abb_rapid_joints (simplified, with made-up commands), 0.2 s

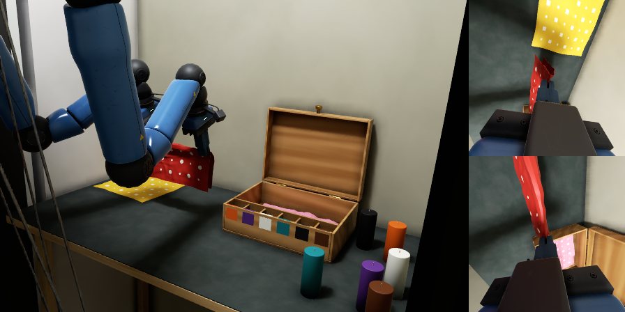R joints -9 8 120 -3 -110 -83, 507 -161 225, 31 0 -95, 95 0 31, 2. L joints -27 14 112 -8 -110 113, 507 33 225, 30 0 -95, 95 0 30, 2. Torso joints 760. Base. Camera -421 -793 527, 84 48 -27, 50 -86 4
T_ROB_R: MoveAbsJ [-8.7,8.5,119.6,-3.0,-110.5,-83.0], v10, fine, tool0;
T_ROB_R: g_MoveTo 2.4;
T_ROB_L: MoveAbsJ [-27.0,14.3,111.7,-8.4,-110.1,113.0], v10, fine, tool0;
T_ROB_L: g_MoveTo 2.2;
Set_torso [759.9];
Set_base [0.0,0.0,0.0];

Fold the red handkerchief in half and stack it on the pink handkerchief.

T_ROB_R: MoveAbsJ [-8.7,8.5,119.6,-3.0,-110.5,-82.9], v10, fine, tool0;
T_ROB_R: g_MoveTo 0.4;
T_ROB_L: MoveAbsJ [-27.0,14.2,111.8,-8.5,-110.1,113.0], v10, fine, tool0;
T_ROB_L: g_MoveTo 0.0;
Set_base [0.1,-0.1,0.0];
